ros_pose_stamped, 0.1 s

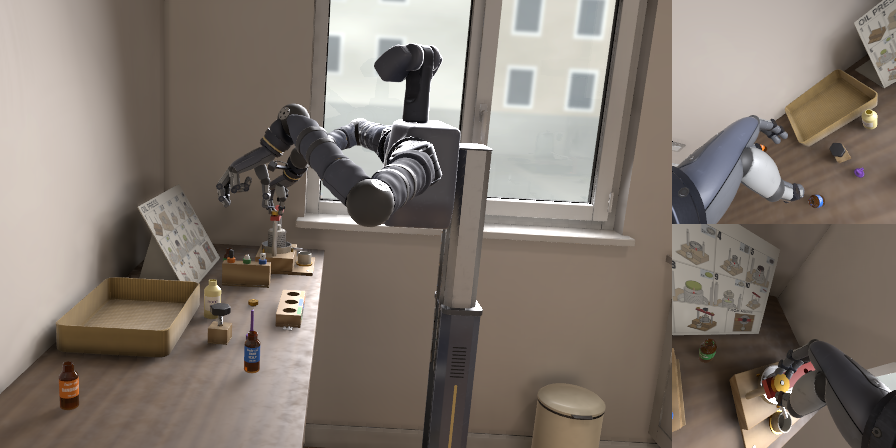R 442 -378 215, 1 -1 -100, 65 -76 1, 19, tips 8 30 124, 25 62 125, 7 64 125, -10 41 57, -21 41 52. L 469 291 375, 0 0 -100, -100 0 0, 73, tips 15 -3 125, 24 -91 126, 7 -91 125, -10 -40 66, -22 -39 59. Base. Camera 298 1838 682, -3 -98 -22, -100 1 6
right_pose: {position: {x: 0.4421, y: -0.3783, z: 0.2154}, orientation: {x: 0.937, y: 0.349, z: 0.001, w: 0.005}}
right_gripper: {position: 0.0185}
right_thumb: {thumb_x: 0.0085, thumb_y: 0.0295, thumb_z: 0.1235}
right_index: {index_x: 0.0247, index_y: 0.0620, index_z: 0.1251}
right_middle: {middle_x: 0.0070, middle_y: 0.0642, middle_z: 0.1251}
right_ring: {ring_x: -0.0097, ring_y: 0.0410, ring_z: 0.0570}
right_little: {little_x: -0.0215, little_y: 0.0407, little_z: 0.0518}
left_pose: {position: {x: 0.4685, y: 0.2908, z: 0.3746}, orientation: {x: 0.708, y: -0.706, z: 0.000, w: 0.003}}
left_gripper: {position: 0.0728}
left_thumb: {thumb_x: 0.0150, thumb_y: -0.0028, thumb_z: 0.1247}
left_index: {index_x: 0.0240, index_y: -0.0906, index_z: 0.1256}
left_middle: {middle_x: 0.0066, middle_y: -0.0907, middle_z: 0.1253}
left_ring: {ring_x: -0.0098, ring_y: -0.0401, ring_z: 0.0660}
left_little: {little_x: -0.0215, little_y: -0.0388, little_z: 0.0595}
base: {forward: 0.0000, left: 0.0000, turn_left: 0.000}

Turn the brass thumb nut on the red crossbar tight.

right_pose: {position: {x: 0.4422, y: -0.3783, z: 0.2153}, orientation: {x: 0.952, y: 0.307, z: -0.001, w: 0.001}}
right_gripper: {position: 0.0037}
right_thumb: {thumb_x: 0.0242, thumb_y: 0.0626, thumb_z: 0.1095}
right_index: {index_x: 0.0207, index_y: 0.0460, index_z: 0.1191}
right_middle: {middle_x: 0.0054, middle_y: 0.0475, middle_z: 0.1176}
right_ring: {ring_x: -0.0102, ring_y: 0.0421, ring_z: 0.0560}
right_little: {little_x: -0.0212, little_y: 0.0411, little_z: 0.0513}
left_pose: {position: {x: 0.4687, y: 0.2906, z: 0.3745}, orientation: {x: 0.708, y: -0.706, z: -0.001, w: 0.003}}
left_gripper: {position: 0.0735}
left_thumb: {thumb_x: 0.0151, thumb_y: -0.0022, thumb_z: 0.1247}
left_index: {index_x: 0.0240, index_y: -0.0908, index_z: 0.1256}
left_middle: {middle_x: 0.0066, middle_y: -0.0908, middle_z: 0.1253}
left_ring: {ring_x: -0.0099, ring_y: -0.0401, ring_z: 0.0657}
left_little: {little_x: -0.0213, little_y: -0.0387, little_z: 0.0595}
